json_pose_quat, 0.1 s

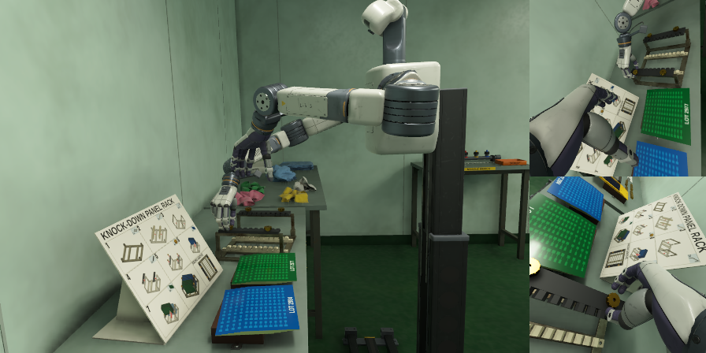R 619 18 953, 0 -1 -100, 29 96 -1, 33, tips 15 23 124, 23 70 125, 6 70 125, -10 40 66, -21 39 60. L 476 294 1174, 0 0 -100, -64 77 0, 96, tips 15 12 123, 21 -106 124, 4 -106 125, -13 -107 122, -28 -104 102. Base. Camera 357 1312 1336, 10 -98 -16, -99 -9 -5
{"right": {"position": [0.619, 0.018, 0.953], "rotation": [0.002, -0.147, -0.989, 0.003], "gripper": 0.033, "thumb": [0.015, 0.023, 0.124], "index": [0.023, 0.070, 0.125], "middle": [0.006, 0.070, 0.125], "ring": [-0.010, 0.040, 0.066], "little": [-0.021, 0.039, 0.060]}, "left": {"position": [0.476, 0.294, 1.174], "rotation": [0.000, 0.340, -0.940, 0.002], "gripper": 0.096, "thumb": [0.015, 0.012, 0.123], "index": [0.021, -0.106, 0.124], "middle": [0.004, -0.106, 0.125], "ring": [-0.013, -0.107, 0.122], "little": [-0.028, -0.104, 0.102]}, "base": [0.000, 0.000, 0.000]}

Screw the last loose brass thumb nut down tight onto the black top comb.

{"right": {"position": [0.619, 0.018, 0.952], "rotation": [0.001, 0.025, -1.000, 0.004], "thumb": [0.015, 0.022, 0.124], "ring": [-0.010, 0.040, 0.065]}, "left": {"position": [0.477, 0.294, 1.174]}}
